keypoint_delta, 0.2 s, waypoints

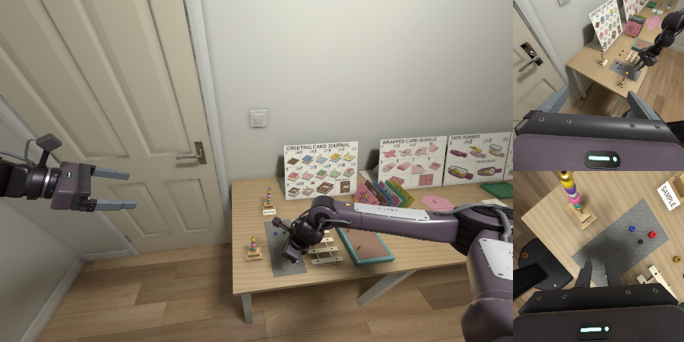R 110 642 311, -20 96 18, 45 -7 89, 25. L -335 315 313, 62 62 48, 59 5 -81, 110. Base. Camera 734, 0 63 78, 100 0 0

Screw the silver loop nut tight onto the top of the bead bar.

R514510509521504480511506484 L500500500500500500500499500 B500500500
